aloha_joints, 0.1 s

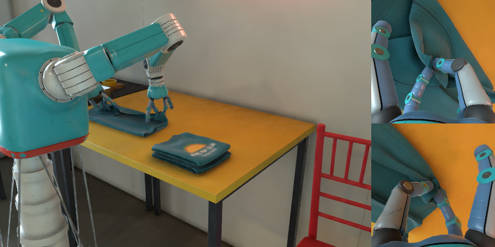R joints 107 33 -110 87 -74 57 -28, 507 -89 40, 10 0 -99, 12 -99 1, 2, tips 0 -9 122, 75 0 122, 0 6 120, -75 0 122. L joints 115 44 -124 135 -134 60 141, 409 163 47, 53 0 -85, 83 18 53, 0, tips 0 8 122, 76 0 121, 0 -6 120, -75 0 122. Torso joints 373. Base. Camera -440 -1147 534, 67 65 -36, 69 -72 -1
[2.014, 0.768, -2.166, 2.365, -2.337, 1.043, 2.469, 0.00, 0.000, 0.008, 0.122, 0.076, 0.000, 0.121, 0.000, -0.006, 0.120, -0.075, 0.000, 0.122, 1.871, 0.574, -1.927, 1.522, -1.287, 0.987, -0.496, 0.01, 0.000, -0.009, 0.122, 0.075, 0.000, 0.122, 0.000, 0.006, 0.120, -0.075, 0.000, 0.122, 0.373, 0.000, 0.000, 0.000]

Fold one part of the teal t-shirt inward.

[1.995, 0.763, -2.168, 2.366, -2.361, 1.054, 2.478, 0.00, 0.000, 0.003, 0.118, 0.076, 0.000, 0.121, 0.000, 0.002, 0.116, -0.076, 0.000, 0.121, 1.869, 0.578, -1.931, 1.533, -1.298, 0.972, -0.486, 0.00, 0.000, -0.003, 0.119, 0.076, 0.000, 0.122, 0.000, -0.001, 0.116, -0.076, 0.000, 0.121, 0.373, 0.000, 0.000, 0.000]
